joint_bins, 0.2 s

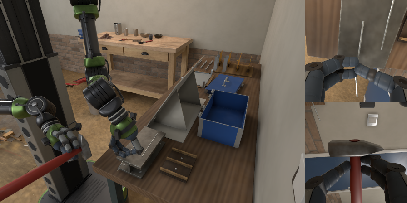R joints -30 -42 129 -50 -55 62, 402 -228 160, 96 -27 10, -8 10 99, 14, tips 0 -17 145, 12 14 145, -12 14 146. L joints -44 16 93 -29 -82 -134, 497 -105 77, 0 -1 -100, 100 9 0, 0, tips 0 6 128, 12 -4 131, -12 -5 131. Torso joints 677. Base. Camera 802 -466 551, -42 76 -50, 88 48 -2

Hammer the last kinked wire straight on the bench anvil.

128 128 128 128 128 128 1 128 128 128 128 128 128 128 128 128 127 128 123 126 130 130 0 128 130 130 128 126 130 128 126 130 128 128 128 128
